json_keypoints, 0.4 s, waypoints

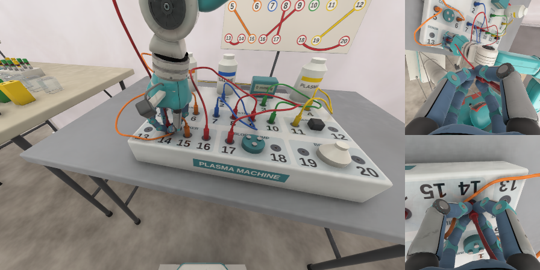R 417 81 853, 7 20 -98, 83 53 17, 6, tips 0 -10 120, 9 0 120, 0 9 120, -10 0 120. L 429 183 1171, 10 -60 -79, 80 -43 43, 6, tips 0 13 121, 2 0 123, 0 -7 123, -15 0 121. Base. Head 0 41. Camera 160 0 1050, 75 0 -66, 0 -100 0
{"right": {"points": [408.0, 56.8, 970.5, 406.1, 74.4, 851.1, 427.4, 88.0, 855.5], "thumb": [0.0, -9.5, 119.6], "index": [9.4, 0.0, 119.9], "middle": [0.0, 9.5, 119.8], "ring": [-9.7, 0.0, 120.4]}, "left": {"points": [416.2, 255.2, 1266.2, 439.1, 177.5, 1176.7, 418.0, 188.7, 1165.5], "thumb": [0.0, 12.8, 121.0], "index": [2.3, 0.0, 122.6], "middle": [0.0, -7.0, 122.7], "ring": [-15.4, 0.0, 121.4]}, "base": [0.0, 0.0, 0.000], "head": [0.001, 0.716]}

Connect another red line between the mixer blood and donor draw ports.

{"right": {"points": [408.1, 56.7, 969.1, 403.4, 73.0, 849.3, 429.4, 89.5, 854.6], "thumb": [0.0, -17.9, 121.8], "index": [16.1, 0.0, 121.6], "middle": [0.0, 16.5, 121.4], "ring": [-16.3, 0.0, 121.4]}, "left": {"points": [417.0, 255.3, 1266.3, 437.4, 178.9, 1175.5, 421.4, 187.4, 1167.0], "thumb": [0.0, 4.2, 116.5], "index": [-17.2, 0.0, 108.8], "middle": [0.0, 12.8, 109.4], "ring": [0.9, 0.0, 113.0]}, "base": [-0.2, 0.0, 0.000]}
